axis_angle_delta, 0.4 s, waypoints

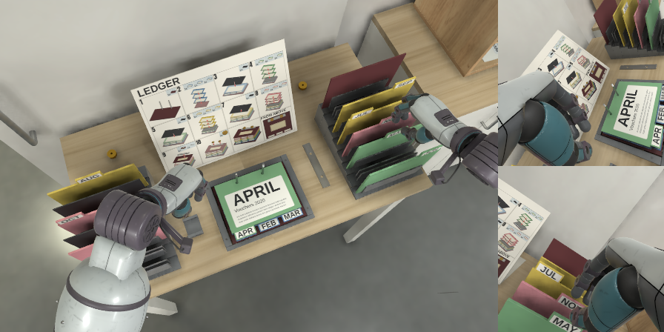R 834 -389 251, 36 0 -93, 93 0 36, 13, tips 21 41 153, 33 75 155, 9 75 154. L 833 159 257, 0 0 -100, -73 68 0, 13, tips 21 -41 153, 33 -75 154, 9 -75 155. Base. Camera 539 124 1114, 35 -13 -93, -36 -93 -1

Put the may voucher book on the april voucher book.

right position: 0.1 -0.8 -0.4; rotation: -0.35 -0.80 0.49 0.2; gripper: 1.3; thumb: 0.0 0.0 0.0; index: 0.0 0.0 0.0; middle: 0.0 -0.1 0.0
left position: 0.0 0.1 0.0; gripper: 1.4; thumb: 0.0 0.0 0.0
base: 0.0 0.0 0.0
